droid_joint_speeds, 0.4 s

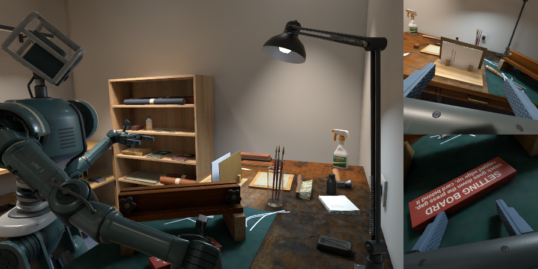R joints 58 33 -40 23 -78 101 -116, 534 -321 22, -9 82 -57, 99 12 0, 80. L joints -24 17 69 121 112 -78 125, 294 446 218, 90 -43 -7, -43 -90 1, 110. Torso joints 478. Base. Camera 549 -973 454, 3 99 -15, 100 -3 -3

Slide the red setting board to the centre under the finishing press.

[-0.38, 0.10, 0.08, 0.89, 0.12, -0.31, 0.53, 0.28, 0.00, 0.00, 0.00, 0.00, 0.00, 0.00, 0.00, 0.00, 0.000, 0.000, 0.000, 0.000]
